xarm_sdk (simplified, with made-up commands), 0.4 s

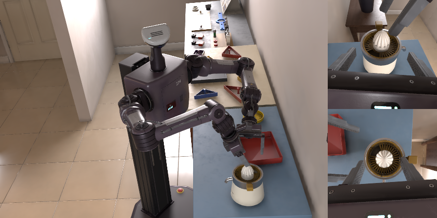R 553 -62 223, 31 29 -91, 68 -73 0, 76. L 523 17 189, 40 -77 -49, -89 -46 0, 110. Base. Camera 1225 -1192 1348, -59 60 -54, 76 64 -11
right.set_servo_cartesian([553.5, -62.4, 222.7, 180.0, -25.0, 42.9])
right.set_gripper_position(587)
left.set_servo_cartesian([523.2, 17.1, 189.3, -179.6, -60.8, -62.8])
left.set_gripper_position(850)
base.move(0.0, 0.0, 0.0)

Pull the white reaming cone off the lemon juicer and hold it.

right.set_servo_cartesian([559.9, -59.4, 197.6, 180.0, -25.0, 42.9])
left.set_servo_cartesian([535.1, -2.9, 179.3, -179.6, -60.8, -62.9])
